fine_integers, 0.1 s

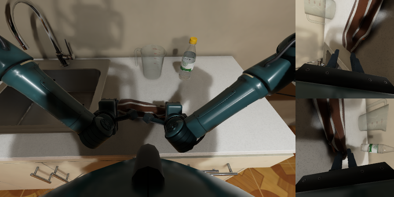R 443 -82 960, 82 0 -58, 58 0 82, 16. L 449 126 970, 82 -1 -57, -57 0 -82, 36. Base. Head 0 48. Camera 108 0 1403, 67 0 -74, 0 -100 0
44313,-8225,95973,16434,16432,8496,1613,44922,12631,97014,-16372,16442,-8650,3609,0,0,0,16,8375

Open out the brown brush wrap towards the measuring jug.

44214,-8225,96074,16438,16438,8492,1613,44924,12633,97016,-16373,16446,-8645,3609,22,22,0,20,8358
